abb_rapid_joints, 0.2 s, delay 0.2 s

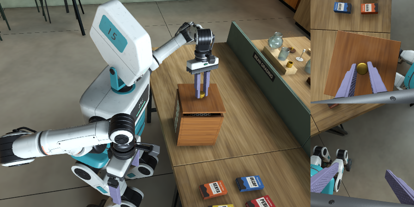R joints 24 134 11 111 -37 105 -157, 249 -362 281, 0 0 -100, 0 -100 0, 128. L joints 127 46 -82 107 122 -100 22, 380 154 262, 17 -19 -97, -73 -68 0, 29. Torso joints 217. Base. Camera 447 -717 1029, -22 68 -70, 94 34 4
T_ROB_R: MoveAbsJ [23.6,133.6,10.7,110.9,-36.7,104.9,-157.1], vmax, fine, tool0;
T_ROB_R: g_MoveTo 128.0;
T_ROB_L: MoveAbsJ [127.4,46.5,-82.3,107.1,121.6,-99.6,21.5], vmax, fine, tool0;
T_ROB_L: g_MoveTo 29.0;
Set_torso [216.7];
Set_base [0.0,0.0,0.0];

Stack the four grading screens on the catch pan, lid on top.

T_ROB_R: MoveAbsJ [23.7,133.6,10.7,110.9,-36.7,104.9,-157.1], vmax, fine, tool0;
T_ROB_L: MoveAbsJ [125.8,46.8,-82.6,109.5,120.5,-98.1,22.1], vmax, fine, tool0;
T_ROB_L: g_MoveTo 19.1;
